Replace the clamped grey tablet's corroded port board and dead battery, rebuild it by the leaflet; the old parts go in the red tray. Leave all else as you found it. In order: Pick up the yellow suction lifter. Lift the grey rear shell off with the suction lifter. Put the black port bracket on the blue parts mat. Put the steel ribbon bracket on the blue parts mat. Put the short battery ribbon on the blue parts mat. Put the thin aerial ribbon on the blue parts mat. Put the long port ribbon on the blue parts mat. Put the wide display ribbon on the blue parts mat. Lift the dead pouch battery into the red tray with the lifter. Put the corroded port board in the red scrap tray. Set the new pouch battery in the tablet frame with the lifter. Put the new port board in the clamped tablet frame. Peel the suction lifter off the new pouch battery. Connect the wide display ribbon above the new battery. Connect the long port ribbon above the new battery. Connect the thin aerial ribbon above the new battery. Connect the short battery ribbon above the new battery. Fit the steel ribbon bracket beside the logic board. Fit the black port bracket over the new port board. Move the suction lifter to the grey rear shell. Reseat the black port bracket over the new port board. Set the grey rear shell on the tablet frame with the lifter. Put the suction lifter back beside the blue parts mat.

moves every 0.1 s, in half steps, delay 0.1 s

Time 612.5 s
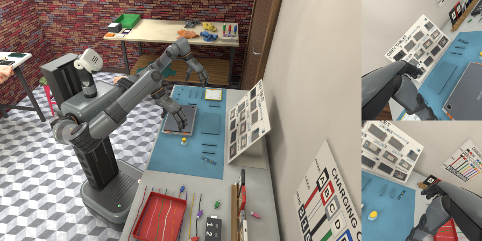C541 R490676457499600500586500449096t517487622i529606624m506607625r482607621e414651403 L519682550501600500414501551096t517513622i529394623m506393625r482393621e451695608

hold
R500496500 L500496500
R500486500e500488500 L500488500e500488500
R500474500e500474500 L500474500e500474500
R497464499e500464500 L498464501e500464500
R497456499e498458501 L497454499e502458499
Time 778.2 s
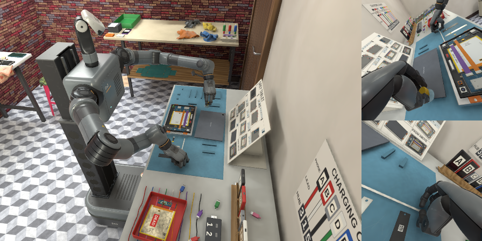C541 R496738443500600500593500463000t518537606i525557609m506544575r487540567e437643382 L538717549499600496480504598014t517471624i525441625m506441625r486457556e454671607

Ri500495500
Rt500503501i500495500
Ri500498500
Rt499502501i500501500
Rt500498501i500498499
Rt500501499i500495497m500500498r500500498
Rt501503498i500493496m500500497r500500497
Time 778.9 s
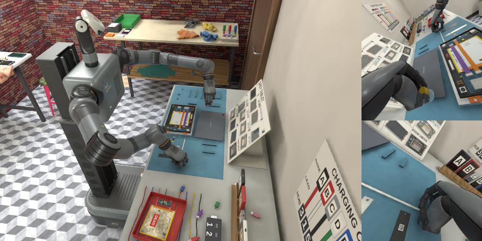C541 R495738443500600500593500464000t518541606i525553609m506544575r487540566e437643382 L538717549499600496480504598014t517471624i525441625m506441625r486457556e454671607

hold
R497500499m500500497r500500497
R497496499m500500497r500500497
R500490500m500500497
R500482500m500500497r500500497e498486501
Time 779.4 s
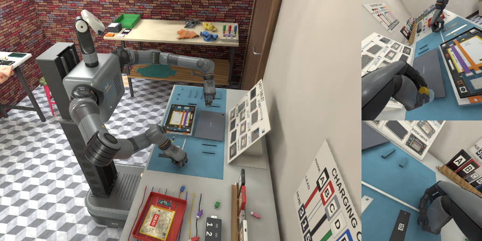C541 R495737443500600500593500463000t518541606i524551608m506544570r487540562e436642382 L538717549499600496480504598014t517471624i525441625m506441625r486457556e454671607

R499460503m500500497e492472496
R499442510m500500497r500501497e489468495
R492452542m500500497e516480509
R484474578m500500497r500501498e550504532
R483490598m500501498r500501498e570518547
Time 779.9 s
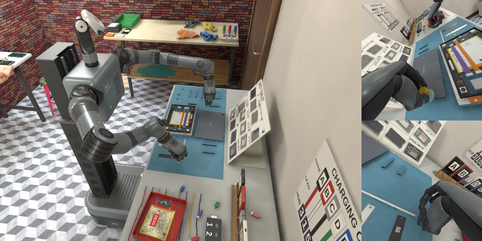C541 R494727449500600501593500463000t518541606i524551608m506544565r487541558e440638385 L538717549499600496480504598014t517471624i525441625m506441625r486457556e454671607

R481498601498498501500t500499501i500499500m500501498e574526557
R479500603m500500501r500501501e575526566
R478500601m500499503r500500503e572526577
R479500603499498498500m500499504e565528584
R479500603i500498499r500499502e556532588
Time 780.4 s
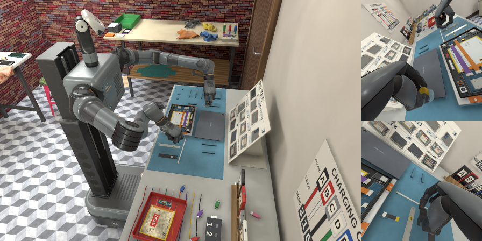C541 R488726477500600500593500464000t517540607i524552609m506544566r487542559e460645404 L538717549499600496480504598014t517471624i525441625m506441625r486457556e454671607

R480500600m500500502r500499502e547530589
R481502594e537526586
R486512569m500500501e524524568
R492522542
R495520518
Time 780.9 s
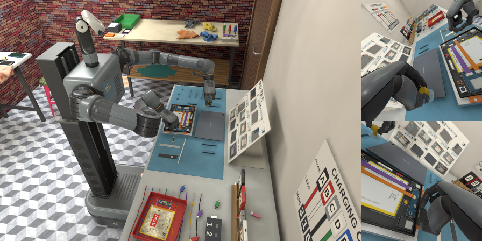C541 R484728501500600499594499465000t517540607i524551609m506544568r487541561e468653425 L538717549499600496480504598014t517471624i525441625m506441625r486457556e454670607

hold
hold
hold
R500500500500498500500
Ri500500499m500500502r500500501
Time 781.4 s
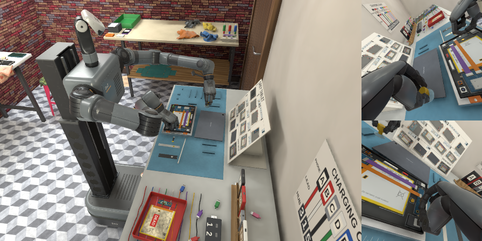C541 R483730502500600499594499465000t517540607i524551609m506544568r487541561e468653425 L538717549499600496480504598014t517471624i525441625m506441625r486457556e454670607

Rt500497501i500504500m500500504r500499504
Rt500496501i500506500m500500506r500499505
Rt500496501
hold
R501496497r500500501
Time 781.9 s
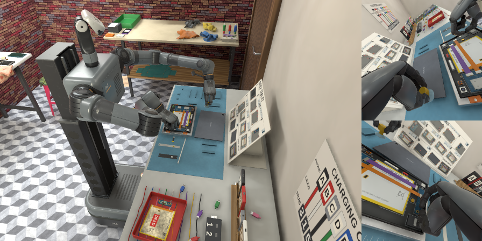C541 R483730502500600499594499466000t517536608i525557609m506544574r487540566e468653425 L538717549499600496480504598014t517471624i525441625m506441625r486457556e454670607

R505484478
R509474456
R515482428
R519494409501502502500e465468418
R519500399e454466413
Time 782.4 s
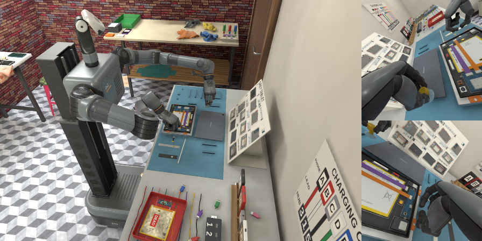C541 R486726490500600499594500466000t517535608i525557609m506544575r487540566e463647411 L538717549499600496480504598014t517471624i525441625m506441625r486457556e454670607

R521500397e444472412
R519500399e438472417
R520500400e433472424
R520500400e430470434
R519502401
